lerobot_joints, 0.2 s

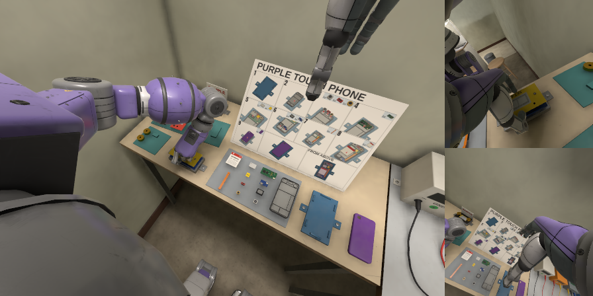R joints 126 19 -78 121 -98 103 -80, 354 32 458, 0 0 -100, 100 0 0, 96, tips 15 -12 123, 21 106 124, 4 106 125, -13 107 122. L joints 61 47 -76 83 76 -105 -140, 329 320 37, 3 21 -98, 100 -2 2, 30, tips 16 -16 110, 16 -77 109, 6 -45 63, -10 -43 56. Torso joints 517. Base. Head 30 56. Camera 91 35 600, 48 28 -83, 50 -87 0
{"right_j1.pos": 125.8, "right_j2.pos": 18.6, "right_j3.pos": -77.9, "right_j4.pos": 120.7, "right_j5.pos": -97.7, "right_j6.pos": 103.2, "right_j7.pos": -80.3, "right_grip.pos": 100, "right_thumb_x.pos": 14.9, "right_thumb_y.pos": -12.1, "right_thumb_z.pos": 123.1, "right_index_x.pos": 21.1, "right_index_y.pos": 105.7, "right_index_z.pos": 124.2, "right_middle_x.pos": 3.9, "right_middle_y.pos": 106.3, "right_middle_z.pos": 125.3, "right_ring_x.pos": -12.6, "right_ring_y.pos": 106.7, "right_ring_z.pos": 121.6, "left_j1.pos": 60.5, "left_j2.pos": 47.3, "left_j3.pos": -75.8, "left_j4.pos": 83.3, "left_j5.pos": 76.1, "left_j6.pos": -104.9, "left_j7.pos": -140.5, "left_grip.pos": 32, "left_thumb_x.pos": 15.6, "left_thumb_y.pos": -15.7, "left_thumb_z.pos": 109.8, "left_index_x.pos": 15.7, "left_index_y.pos": -77.4, "left_index_z.pos": 109.0, "left_middle_x.pos": 6.5, "left_middle_y.pos": -44.7, "left_middle_z.pos": 62.8, "left_ring_x.pos": -10.2, "left_ring_y.pos": -43.1, "left_ring_z.pos": 56.0, "t1.pos": 516.9, "forward.pos": 0.0, "left.pos": 0.0, "turn_left.pos": 0.0, "pan.pos": 29.9, "tilt.pos": 56.2}

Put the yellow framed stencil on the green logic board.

{"right_j1.pos": 125.8, "right_j2.pos": 18.7, "right_j3.pos": -77.9, "right_j4.pos": 120.7, "right_j5.pos": -97.7, "right_j6.pos": 103.2, "right_j7.pos": -80.3, "right_grip.pos": 100, "right_thumb_x.pos": 14.9, "right_thumb_y.pos": -12.0, "right_thumb_z.pos": 123.1, "right_index_x.pos": 21.1, "right_index_y.pos": 105.6, "right_index_z.pos": 124.3, "right_middle_x.pos": 3.9, "right_middle_y.pos": 106.3, "right_middle_z.pos": 125.3, "right_ring_x.pos": -12.6, "right_ring_y.pos": 106.7, "right_ring_z.pos": 121.6, "left_j1.pos": 60.2, "left_j2.pos": 46.1, "left_j3.pos": -76.1, "left_j4.pos": 80.9, "left_j5.pos": 75.9, "left_j6.pos": -104.6, "left_j7.pos": -141.1, "left_grip.pos": 16, "left_thumb_x.pos": 15.6, "left_thumb_y.pos": -20.1, "left_thumb_z.pos": 109.0, "left_index_x.pos": 15.8, "left_index_y.pos": -73.3, "left_index_z.pos": 108.0, "left_middle_x.pos": 6.5, "left_middle_y.pos": -44.7, "left_middle_z.pos": 62.7, "left_ring_x.pos": -10.3, "left_ring_y.pos": -43.2, "left_ring_z.pos": 55.9, "t1.pos": 516.9, "forward.pos": 0.0, "left.pos": 0.0, "turn_left.pos": 0.0, "pan.pos": 29.9, "tilt.pos": 56.1}
